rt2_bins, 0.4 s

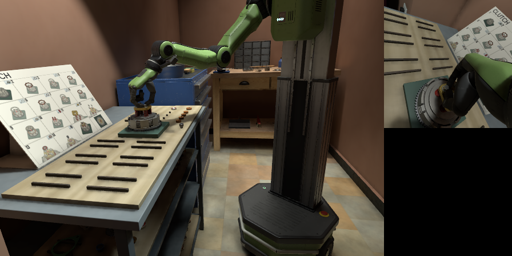R 718 -207 929, 0 0 -100, 99 -12 0, 0, tips 15 35 106, 19 54 108, 6 44 70, -10 41 62. Base. Camera 1143 554 1121, -62 -72 -31, -75 66 -5

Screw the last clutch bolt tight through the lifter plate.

0 128 128 128 128 128 128 245 122 127 128 133 129 128 128 128 128 128 128 128 128 128 128
